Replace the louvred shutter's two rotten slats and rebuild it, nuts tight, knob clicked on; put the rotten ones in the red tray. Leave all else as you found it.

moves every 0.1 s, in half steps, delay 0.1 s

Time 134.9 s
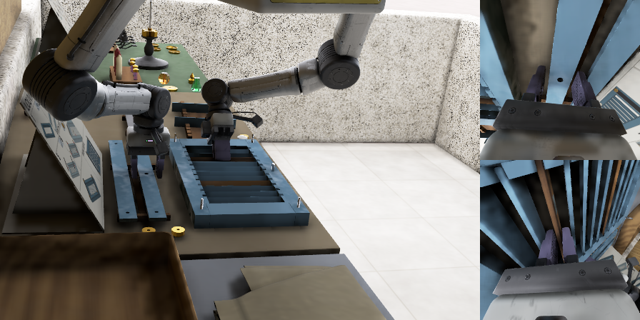C521 R500648631515576437517435426012e568581648 L456649600500600500403500476047e424578529

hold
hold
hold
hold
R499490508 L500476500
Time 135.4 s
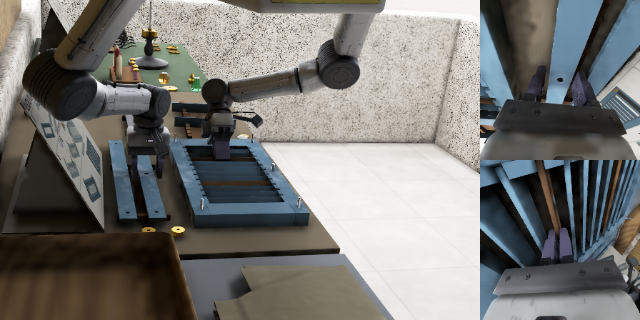C521 R500648632515576437517435426005e568581648 L456649600500600500403500476047e424578529

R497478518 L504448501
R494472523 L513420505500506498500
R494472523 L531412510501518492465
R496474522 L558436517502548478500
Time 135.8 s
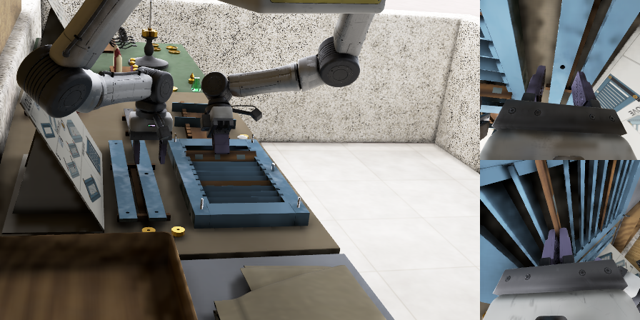C521 R499643635514576437517435426005e568580650 L459635601502600500402502482047e421576529

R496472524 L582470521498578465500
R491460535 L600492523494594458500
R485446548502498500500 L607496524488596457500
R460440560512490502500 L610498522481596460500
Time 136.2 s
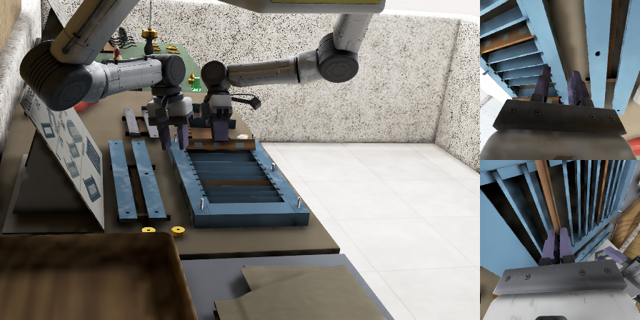C521 R497635642515577437518436425005e567577655 L477631605526596488412528538023e422577542

R433446563527482507500 L606498522474596463500
R396468554546472517500 L596496518467596468500
R376492542561464523500 L585496514464592475500
R368504532564460530500 L566502504470574484500
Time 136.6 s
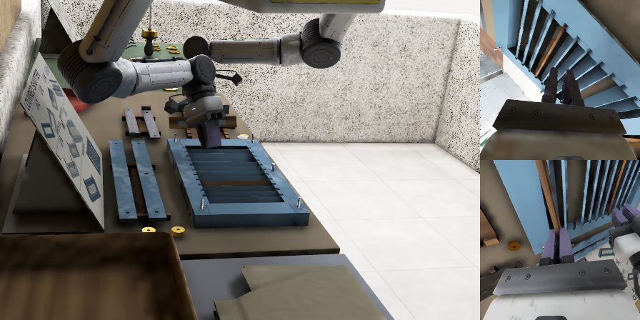C521 R482628653516590459533456417005e557572660 L495630608528584454455554572012e430579562

R375504528557462531500 L546512494479552490500e553490577
R403502521544472526500 L532528480489526496500e527492542
R432500514529480520500 L526540470e517502509
R468502508514490511500 L521542465500500500500
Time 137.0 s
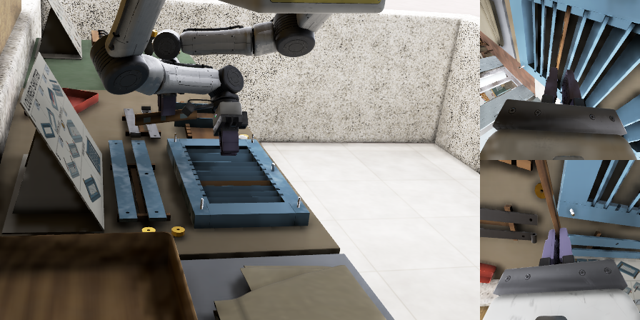C521 R459628658503600496558495418005e539566659 L505634606515576436483565574012e442578580

L514536470
L503522482
hold
hold
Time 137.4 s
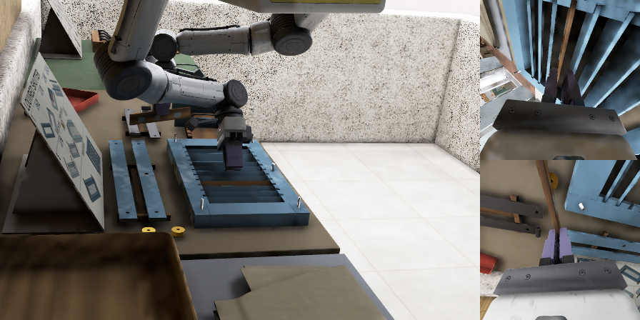C521 R457628659500600500560500420005e537565658 L507640601515576436483565574012e444580577

hold
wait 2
L504510491
L506522481
L507528475
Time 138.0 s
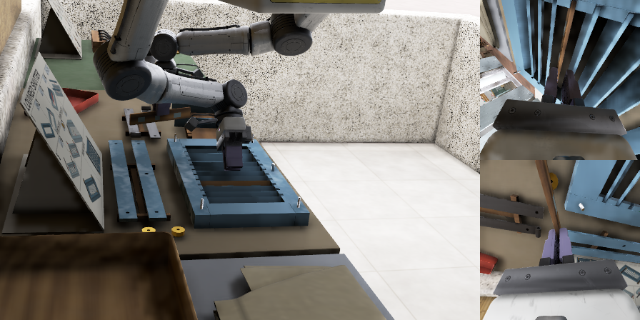C521 R457628659500600500560500420005e537565658 L507641601515576437482565574012e444580576

L504526476
L504524480
L503520484
L503512492
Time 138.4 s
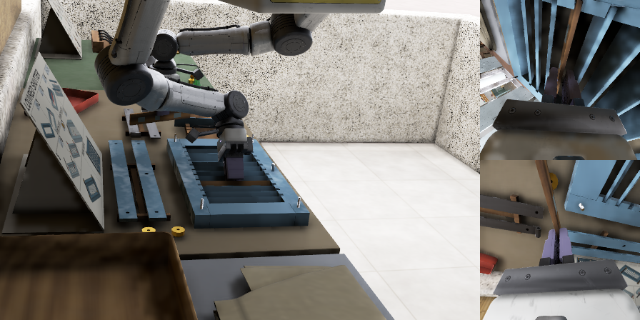C521 R457628659500600500560500420005e537565658 L508646596515576437482565574012e445582573

hold
L500500500
L500500500500500500488
R500500500
hold
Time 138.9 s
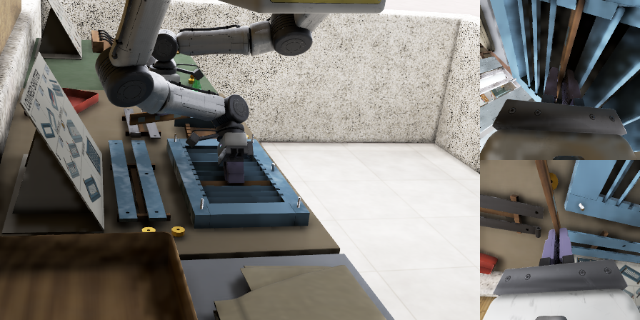C521 R457628659500600500560500420005e537565658 L509648595515576437483565574012e446582573

hold
hold
hold
hold
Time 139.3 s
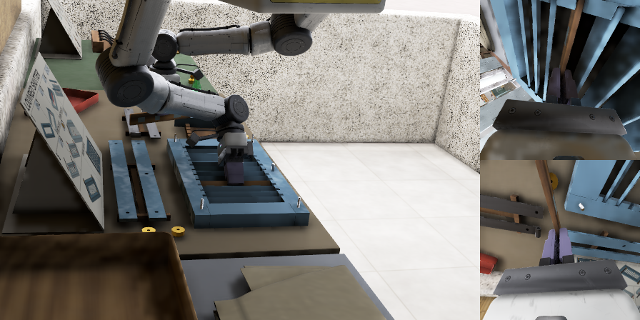C521 R457628659500600500560500420005e537565658 L509648595515576437483565574005e446582573

hold
L499490508
L497480518
L496474522
L494476521
